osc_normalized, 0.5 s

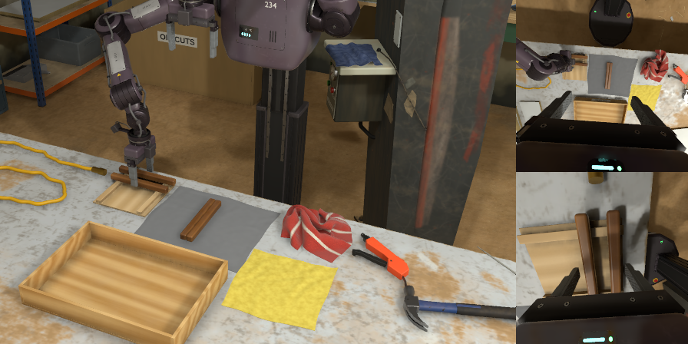R 413 -270 40, 0 0 -100, -100 -1 0, 84. L 438 -71 500, 0 0 -100, 0 100 0, 110. Base. Camera 1856 681 1114, -79 -31 -53, -38 92 3

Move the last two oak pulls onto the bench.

[-0.003, 0.000, -0.061, 0.000, 0.000, 0.000, -0.53, 0.000, 0.000, 0.000, 0.000, 0.000, 0.000, -1.00, 0.000, 0.000, 0.000]
